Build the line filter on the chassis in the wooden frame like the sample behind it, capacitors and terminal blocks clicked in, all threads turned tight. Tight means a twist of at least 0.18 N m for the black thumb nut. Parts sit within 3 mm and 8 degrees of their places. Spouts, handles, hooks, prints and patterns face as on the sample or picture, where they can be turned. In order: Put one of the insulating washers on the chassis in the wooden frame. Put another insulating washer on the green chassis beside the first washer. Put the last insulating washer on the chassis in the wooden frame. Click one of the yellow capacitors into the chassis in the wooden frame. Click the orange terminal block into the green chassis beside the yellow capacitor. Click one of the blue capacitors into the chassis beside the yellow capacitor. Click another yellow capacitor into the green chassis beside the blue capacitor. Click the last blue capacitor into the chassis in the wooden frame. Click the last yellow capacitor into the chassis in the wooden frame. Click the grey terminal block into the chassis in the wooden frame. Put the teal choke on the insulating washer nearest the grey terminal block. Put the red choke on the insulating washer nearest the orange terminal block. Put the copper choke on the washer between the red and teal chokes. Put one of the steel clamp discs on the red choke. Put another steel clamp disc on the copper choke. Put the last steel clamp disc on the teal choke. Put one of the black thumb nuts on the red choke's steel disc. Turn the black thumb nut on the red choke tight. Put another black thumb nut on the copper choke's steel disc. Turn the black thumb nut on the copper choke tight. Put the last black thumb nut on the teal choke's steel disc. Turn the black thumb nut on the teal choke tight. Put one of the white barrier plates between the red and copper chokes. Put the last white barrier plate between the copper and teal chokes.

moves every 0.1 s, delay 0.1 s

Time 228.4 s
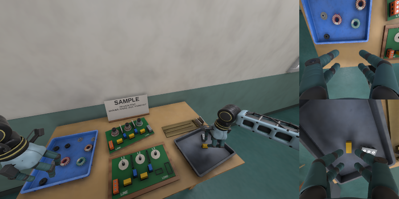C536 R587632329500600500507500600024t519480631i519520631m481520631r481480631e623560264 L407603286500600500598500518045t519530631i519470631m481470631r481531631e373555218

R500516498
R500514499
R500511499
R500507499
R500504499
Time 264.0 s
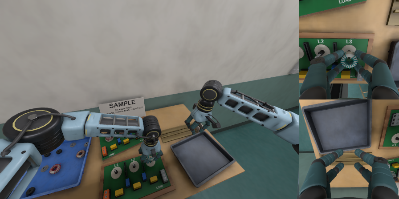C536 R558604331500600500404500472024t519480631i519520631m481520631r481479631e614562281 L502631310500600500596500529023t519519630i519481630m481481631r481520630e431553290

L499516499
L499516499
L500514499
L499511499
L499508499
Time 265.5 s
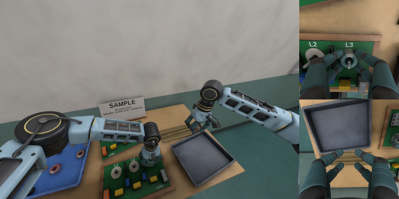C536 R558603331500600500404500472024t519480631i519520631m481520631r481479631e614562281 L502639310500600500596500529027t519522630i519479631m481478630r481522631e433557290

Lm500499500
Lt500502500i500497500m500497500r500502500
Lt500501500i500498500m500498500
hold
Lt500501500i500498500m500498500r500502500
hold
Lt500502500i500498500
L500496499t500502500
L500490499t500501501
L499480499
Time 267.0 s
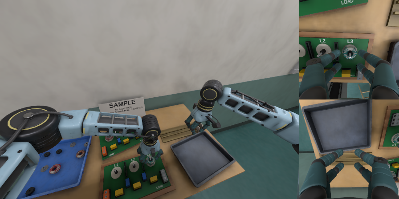C536 R558603331500600500404500472024t519480631i519520631m481520631r481479631e614562281 L500628310500600500595500531040t519529631i519472631m481472631r481528631e430551289

L449496495500484500500
L440499495500480500500
L436500494500479500500
L434500494499478501500e448495471
L433500493499478501500e451495467
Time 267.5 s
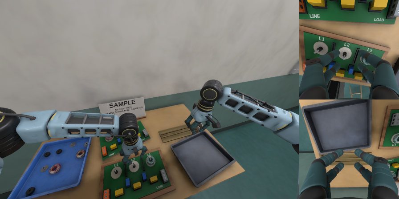C536 R558603331500600500404500472024t519480631i519520631m481520631r481479631e614562281 L479625309501600501585499553042t519529631i519471631m481471631r481529631e410548282

L432500493499478501500e452497462
L432500494500478501500e455501459
L433500494500477501500e461502458
L433500494499477501500e464502455
L433500494499478501500
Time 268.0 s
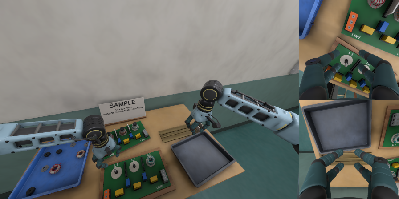C536 R558604331499600500404500472024t519480631i519520631m481520631r481479631e615562281 L450625306500600501562499578042t519529631i519471631m481471631r481529631e389547265

L432500494499478501500
L432500494500478501500
L433500494500478501500
L433500494500477501500
L433501494500477501500
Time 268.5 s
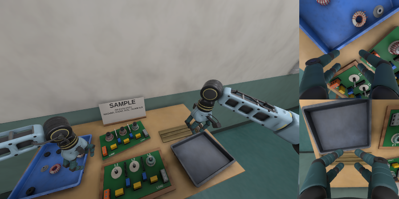C536 R558603331500600500404500472024t519480631i519520631m481520631r481479631e615562281 L421625305501600500533499594042t519529631i519471631m481471631r481529631e377550244

L432501494500478501500e493506468
L434504494500479501500
L439509494500480501500
L449515495499483501500
L462518496499487501500
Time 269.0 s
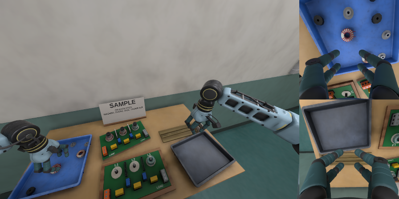C536 R558603331500600500404500472024t519480631i519520631m481520631r481479631e615562281 L392626303501600501500499600042t519529631i519471631m481471631r481529631e373554230

L477515498500492501500
L489509498
hold
hold
hold
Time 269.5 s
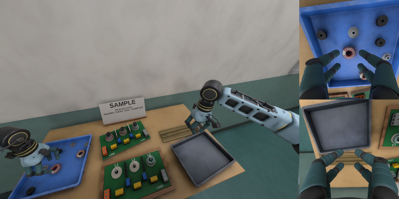C536 R558603331500600500404500472024t519480631i519520631m481520631r481479631e615562281 L382632302500600500488500599042t519529631i519471631m481471631r481529631e373556228

hold
hold
L501499500
L502499500
hold
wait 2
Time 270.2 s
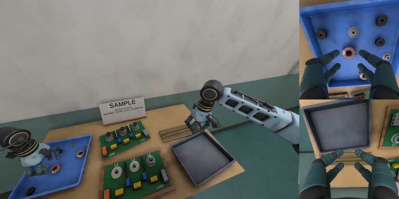C536 R558603331500600500404500472024t519480631i519520631m481520631r481479631e615562281 L382632302500600500488500599042t519529631i519471631m481471631r481529631e373556228

L500508499
L500516499500501500500
L501521499
L501520499500501500500
L501516499
L500512499
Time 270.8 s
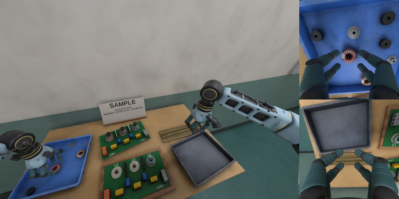C536 R558603331500600500404500472024t519480631i519520631m481520631r481479631e615562281 L382638302500600500489500599042t519529631i519471631m481471631r481529631e373556231

L500509499
L500506499
hold
hold
hold
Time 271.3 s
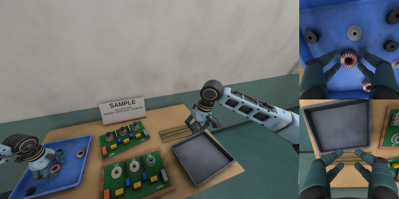C536 R558603331500600500404500472024t519480631i519520631m481520631r481479631e615562281 L382642302500600500489500599042t519529631i519471631m481471631r481529631e373557232

Lt500488500i500511500m500511500r500489500
hold
Lt500489500i500511500m500511500r500489500
Lt500499499i500503499m500503499r500497499
Lt499495498i500509497m500510497r500491497
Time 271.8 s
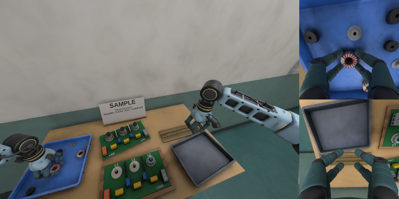C536 R558603331500600500404500472024t519480631i519520631m481520631r481479631e615562281 L382642302500600500489500599025t519520632i519479631m481478631r481521631e373557232

Lt499490495i500516493m500517493r500484493
Lt500488495i500517493m500518493r500482493
Lt500489496
Lt500490497
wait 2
L501492499
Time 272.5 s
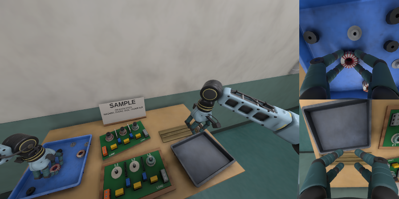C536 R558603331500600500404500472024t519480631i519520631m481520631r481479631e615562281 L382643302500600500489500599022t519519630i519481630m481480630r481520630e373557232

L502483499500501500500
L506470499500506500500
L514460499500515500500
L528462498500530500500
L541470498500544500500
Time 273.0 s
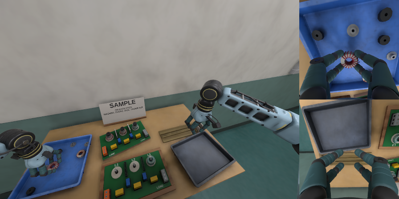C536 R558603331500600500404500472024t519480631i519520631m481520631r481479631e615562281 L384634302500600500496500600022t519519630i519481630m481480630r481520630e373556229

L551483497500555500500
L557493496500562500500
L560498496500566500500
L562500496499567500500
L562500496499567499500e508491534
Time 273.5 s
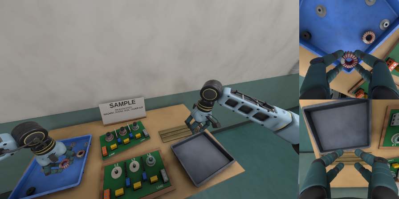C536 R558603331500600500404500472024t519480631i519520631m481520631r481479631e615562281 L406626301499600500570500571022t519519630i519481630m481480630r481520630e374555233

L562500496499567499500e511490538
L561500496500567499500e514490540
L562500495500567499500e517492542
L562500495500567499500e521493544
L561500495500566499500e526494545
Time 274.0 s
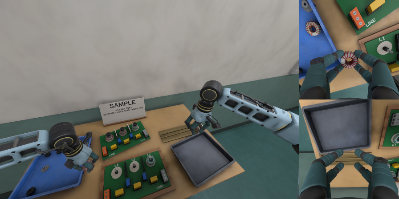C536 R558604331500600500404500472024t519480631i519520631m481520631r481479631e615563281 L432627299499600500597501477022t519519630i519481630m481480630r481520630e379551249

L559500496500563499500
L553501496499557499500
L541504497499545499500
L528508497500531499500
L515507498500516499500
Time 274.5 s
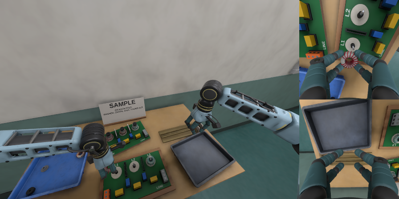C536 R558604331500600500404500472024t519480631i519520631m481520631r481479631e614562281 L456627298499600500541500409022t519519630i519481630m481480630r481520630e390549267

hold
L501500499500502499500
hold
hold
L499502499501498500500
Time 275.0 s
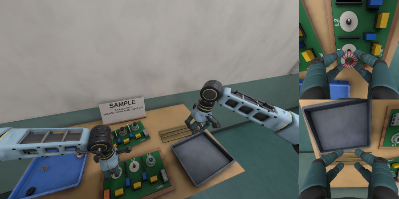C536 R558604331500600500404500472024t519480631i519520631m481520631r481479631e615562281 L460628297500600500527500404022t519519630i519481630m481480630r481520630e393550270

L499506500501496500500
L499510499
L499513499
L499516499
L500517499
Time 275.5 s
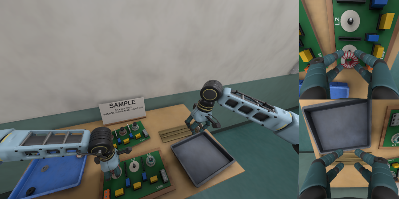C536 R558604331500600500404500472024t519480631i519520631m481520631r481479631e615562281 L460632298500600500531501405022t519519630i519481630m481480630r481520630e393552271

L500516499
L500514498
L499511499
L499508499
L500505499
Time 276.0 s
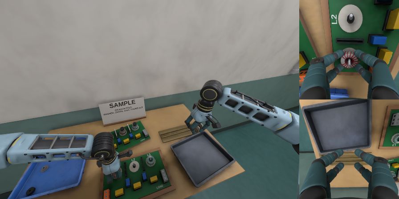C536 R558604331500600500404500472024t519480631i519520631m481520631r481479631e615562281 L460638297500600500531500405022t519519630i519481630m481480630r481520630e394555272

hold
L500500499
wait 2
Lt500495499i500508498m500509497r500491497
Lt500499500i500499500m500499500r500499500
Lt500502500i500498500m500498500r500502500
Lt500503500i500498500m500498500r500503500
Lr500502500
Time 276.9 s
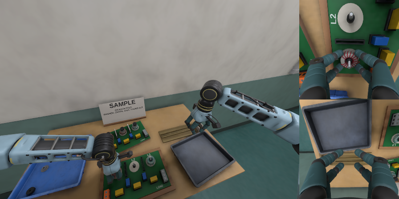C536 R558604331500600500404500472024t519480631i519520631m481520631r481479631e615562281 L460640298500600500531501405026t519521630i519478630m481478630r481521630e394556272

Lm500499500
Lt500502500i500497500m500497500r500503500
Lm500497500r500502500
Li500497500
Lt500501500r500501500
Lt499502500m500499500r500501500
Li500499501m500499501r500502501
L499496499t500502501
L499491499e499492499
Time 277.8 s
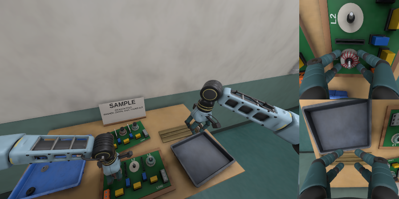C536 R558604331500600500404500472024t519480631i519520631m481520631r481479631e615562281 L460640297500600500531500405035t518525630i519474631m481474631r481526631e394556272

L500480499i500499500m500499500
L500469499
L497465500t500503500i500497500m500497500r500503500
L490471502
L479481507r500502500
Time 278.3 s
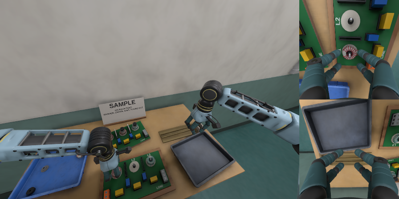C536 R558604331500600500404500472024t519480631i519520631m481520631r481479631e615563281 L460629298500600501531501405039t519528631i519472631m481472631r481528631e393551270

L466490512499501500500
L454496517
L445499520500502500500
L440500522
L438500523500502501500
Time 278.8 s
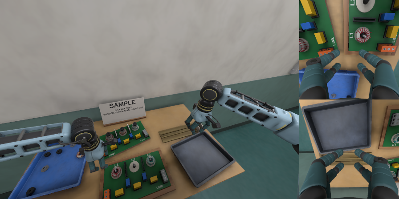C536 R558604331500600500404500472024t519480631i519520631m481520631r481479631e615562281 L442626305501600500529500404042t519529631i519471631m481471631r481529631e385550260

L438500523500502501500e489501480
L438500523
L441503523501502501500
L444509521
L454515517
